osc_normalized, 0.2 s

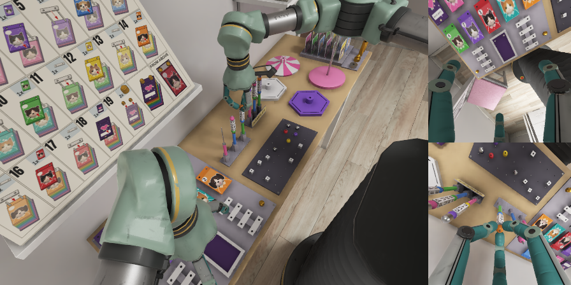R 597 -143 180, 0 0 -100, -5 100 0, 11, tips 0 -13 147, 12 7 147, -12 7 146. L 420 270 257, 0 0 -100, 0 -100 0, 142, tips 0 82 147, 71 -41 147, -71 -41 147. Camera 282 303 699, 45 -42 -79, -79 -59 -14

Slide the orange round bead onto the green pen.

[-0.004, -0.001, -0.001, 0.000, 0.000, 0.000, 1.00, 0.000, 0.000, 0.000, 0.000, 0.000, 0.000, 0.000, 0.000, 0.000, 0.000, 0.000, 0.000, 0.000, 0.000, 0.000, -1.00, 0.000, 0.000, 0.000, 0.000, 0.000, 0.000, 0.000, 0.000, 0.000]
